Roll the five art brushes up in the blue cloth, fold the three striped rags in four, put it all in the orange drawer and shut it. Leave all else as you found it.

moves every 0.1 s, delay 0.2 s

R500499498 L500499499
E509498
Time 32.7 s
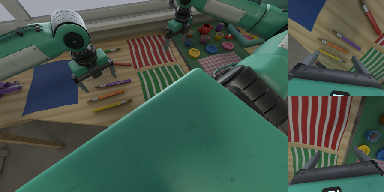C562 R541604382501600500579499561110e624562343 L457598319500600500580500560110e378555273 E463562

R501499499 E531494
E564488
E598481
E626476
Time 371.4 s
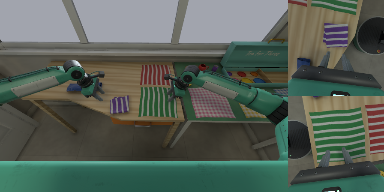C552 R539645361469595509500490600041e632592303 L439634356526596509500509400040e355572290 E500552

hold
R499500499 L499500499
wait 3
R502499500499500499500 L506499501499500501500
R503499500 L511500502
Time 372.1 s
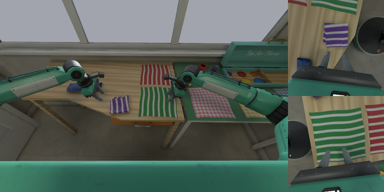C552 R539645361469595509500490600041e632592303 L439635356526596509500509400040e355572290 E500552

R504500501499501499500 L517501503499500501500
R505501501499501499500 L519502504499500501500
R506500502498501498500 L522502505498501501500
R506500502498500498497 L524502505
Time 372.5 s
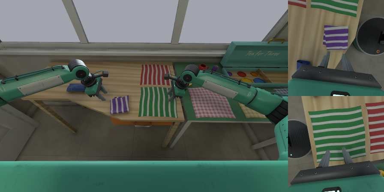C552 R540645362470595508500492600041e631591303 L445635357525597507500508400040e359573296 E500552

R506501502498500498500 L527503506499501501500
R507502502498501498500 L528504506498500501500e522503524
R507502502498501498500 L529505506498500501500
R507502502498501498500 L529505507499500501497
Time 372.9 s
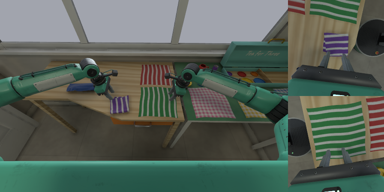C552 R543646363474596504501496600038e631591304 L457637360523597504499504400040e367575305 E500552

R507502502498501497500 L530506506499501501500
R507502502 L529505506498501501500
R506502502499500498500 L529506506
R506502502498500498500 L528506506499500501500
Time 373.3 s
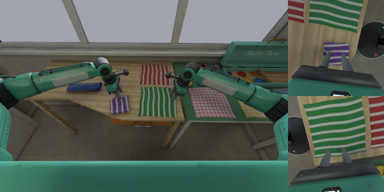C552 R545647364477597502502498600038e630590305 L468640363522598501498502400037e377578313 E500552

R505502502 L526507505
R505502502499501499500 L524506505499500501500
R505503502 L522506504e522502513
R504503501500500499500 L520506503
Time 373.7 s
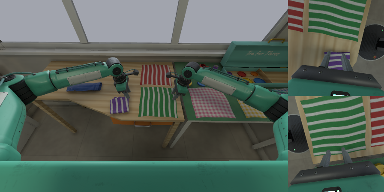C552 R548649365478598500502500600038e630590305 L479643366520598500498500400037e387580320 E500552

R503504501 L518508502
R502504501e499498502 L517510502
R502506501 L516512502
R503506501 L516513502
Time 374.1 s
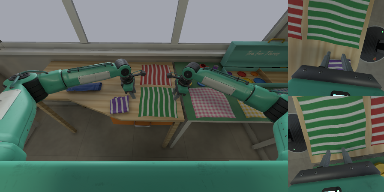C552 R549651366479598500502500600038e630590305 L487646367520598499498500400037e394582324 E500552

R502508501 L516514502
R502508501 L515513501
R501507500 L512513501
R501506500 L511511501
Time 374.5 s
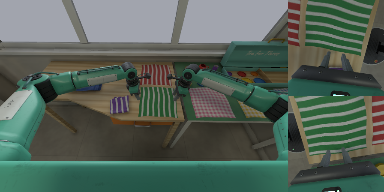C553 R550654367479598500502500600038e630591305 L494653369520598499498500400037e401585326 E500552

R501504500 L508507501
R501503500 L505505500
hold
hold
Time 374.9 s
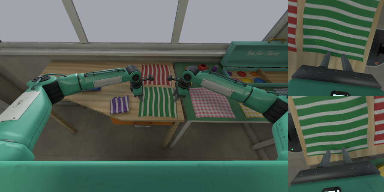C553 R551656367479598500502500600038e630592305 L497656369520598500498500400037e405588326 E500552

hold
R499499499
hold
R499499499
L499499499
hold
R499499499
L499499499
hold
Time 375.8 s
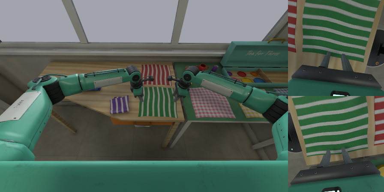C552 R551657367479598500502500600038e629592305 L497656369520598500498500400037e405588326 E500552

R500500499 L499500499
R500503499 L499503500
R501506498 L500506500
R502508498 L500508500
R503509498 L500509501
R502510498 L500509501
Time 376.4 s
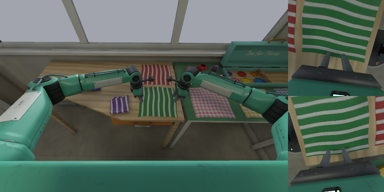C552 R551659367479598500502500600038e630593304 L497658369520598499498500400037e405589326 E500552

R501509498 L500507501
R501506498 L500505500
R501503499 L499503500
hold
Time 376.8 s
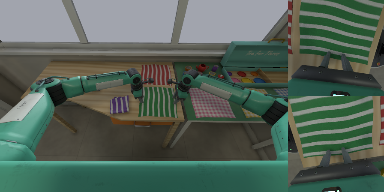C553 R552663367479598500502500600038e629594303 L497662370520598499498500400037e406591326 E500552

hold
R499498499500500500497
R499498499500500500509
L500499499
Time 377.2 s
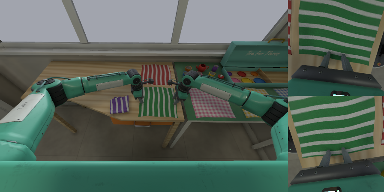C552 R552663367479598500502500600034e630595303 L497663370520598500498500400037e406591326 E500552

hold
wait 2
R500500499 L499500499
R500502499 L499502499
R500503499 L499503499
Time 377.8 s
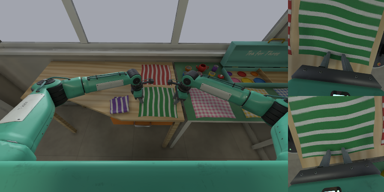C552 R552663367479598500502500600037e629595303 L497663370520598500498500400037e406591326 E500552

R499503499 L500503499500500500497
L500504499500500500509
hold
hold
